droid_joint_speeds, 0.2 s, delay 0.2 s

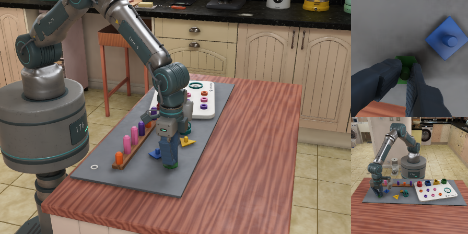R joints 28 48 80 0 53 -22, 604 -308 29, 0 0 -100, 11 99 0, 13. Torso joints 164. Base. Camera 858 -1307 669, -21 87 -44, 97 23 0

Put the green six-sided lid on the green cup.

[-0.01, -0.08, 0.02, 0.00, 0.07, 0.01, 0.90, 0.000, 0.000, 0.000, 0.00]
